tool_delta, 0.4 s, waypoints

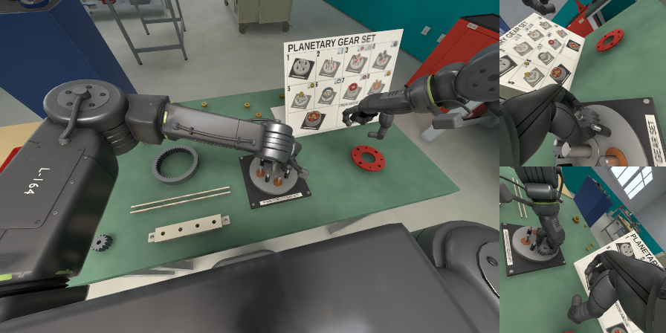R 267 299 297, 0 100 1, -74 0 67, 26, tips 14 13 90, 13 66 92, 5 37 62, -8 34 55, -18 33 49. L 116 424 284, 0 100 0, -63 0 -78, 17, tips 12 -19 104, 12 -59 105, 5 -38 53, -9 -36 47, -18 -35 43. Base. Head -13 57. Camera 480, 0 84 54, 100 0 0

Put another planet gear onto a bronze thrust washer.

R500500500500500500501t500500501i500500500m500500499r500500499l500500500 L500500500500500499509t500508500i500492500m500500501r500501501l500500500 B501501501 E501500
